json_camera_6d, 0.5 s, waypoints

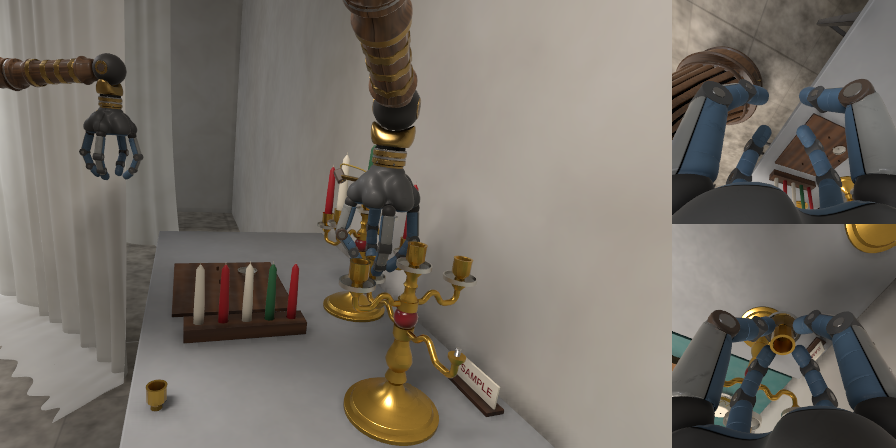R 72 70 774, -11 96 24, 99 9 10, 39, tips 0 -29 179, 29 0 179, 0 29 179, -30 0 179. L -649 -151 1192, -11 97 24, -5 -24 97, 59, tips 0 40 179, 39 0 179, 0 -39 179, -39 0 179. Camera 468, 11 -97 -24
{"right": {"position": [0.072, 0.070, 0.774], "rotation": [-0.073, -0.253, 0.965, 0.991, 0.091, 0.098], "gripper": 0.039, "thumb": [0.000, -0.029, 0.179], "index": [0.029, 0.000, 0.179], "middle": [0.000, 0.029, 0.179], "ring": [-0.030, 0.000, 0.179]}, "left": {"position": [-0.649, -0.151, 1.192], "rotation": [-0.993, -0.091, -0.073, -0.049, -0.244, 0.969], "gripper": 0.059, "thumb": [0.000, 0.040, 0.179], "index": [0.039, 0.000, 0.179], "middle": [0.000, -0.039, 0.179], "ring": [-0.039, 0.000, 0.179]}}

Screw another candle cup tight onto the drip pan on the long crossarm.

{"right": {"position": [0.072, 0.070, 0.773], "rotation": [-0.853, -0.224, 0.472, 0.510, -0.155, 0.846], "gripper": 0.039, "thumb": [0.000, -0.029, 0.179], "index": [0.029, 0.001, 0.179], "middle": [0.000, 0.030, 0.179], "ring": [-0.030, 0.000, 0.179]}, "left": {"position": [-0.649, -0.151, 1.192], "rotation": [-0.993, -0.090, -0.073, -0.049, -0.243, 0.969], "gripper": 0.059, "thumb": [0.000, 0.041, 0.179], "index": [0.039, 0.000, 0.179], "middle": [0.000, -0.039, 0.179], "ring": [-0.039, 0.000, 0.179]}}
